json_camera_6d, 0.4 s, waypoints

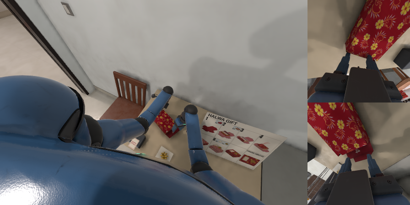R 172 197 824, -23 67 71, 92 -10 39, 50. L 47 72 922, -23 67 70, -49 54 -68, 50. Base. Camera 866, 0 -54 -84
{"right": {"position": [0.172, 0.197, 0.824], "rotation": [-0.326, -0.739, 0.590, 0.917, -0.096, 0.387], "gripper": 0.050}, "left": {"position": [0.047, 0.072, 0.922], "rotation": [0.840, 0.502, -0.205, -0.492, 0.545, -0.679], "gripper": 0.050}, "base": [0.000, 0.000, 0.000]}

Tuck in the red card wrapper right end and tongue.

{"right": {"position": [0.202, 0.238, 0.819], "rotation": [-0.327, -0.737, 0.591, 0.917, -0.096, 0.387], "gripper": 0.050}, "left": {"position": [0.047, 0.073, 0.922], "rotation": [0.839, 0.503, -0.206, -0.493, 0.544, -0.679], "gripper": 0.050}, "base": [0.000, 0.000, 0.000]}
